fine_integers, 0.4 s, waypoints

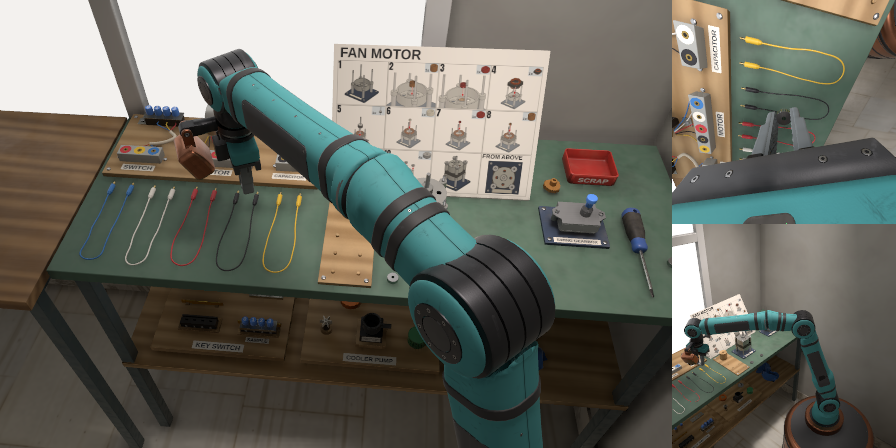R 385 686 124, -1 1 -100, -67 -74 0, 19. Camera -212 151 882, 58 33 -75, 49 -87 -1
38464,68622,12403,-29310,11237,166,1857

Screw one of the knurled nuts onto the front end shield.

46182,56156,16451,-31269,3276,-13,0
